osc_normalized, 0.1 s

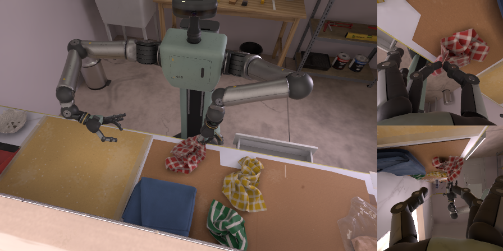R 445 -304 1038, 1 87 -50, -100 2 1, 49, tips 0 -34 145, 23 103 129, 0 33 146, -23 103 129. L 378 131 1001, -1 -11 -99, 60 -80 9, 0, tips 0 13 144, 23 -78 145, 0 -2 146, -23 -78 145. Base. Camera 1030 170 1979, -60 -12 -79, -20 98 1

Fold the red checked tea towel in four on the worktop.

[0.000, 0.000, 0.000, 0.000, 0.000, 0.000, 0.22, 0.000, 0.000, 0.000, 0.000, 0.000, 0.000, 0.000, 0.000, 0.000, 0.000, 0.000, 0.000, 0.023, -0.034, 0.097, -0.030, 0.007, 0.062, 1.00, 0.000, 0.000, 0.000, 0.000, 0.000, 0.000, 0.000, 0.000, 0.000, 0.000, 0.000, 0.000, 0.000, 0.000, 0.000]
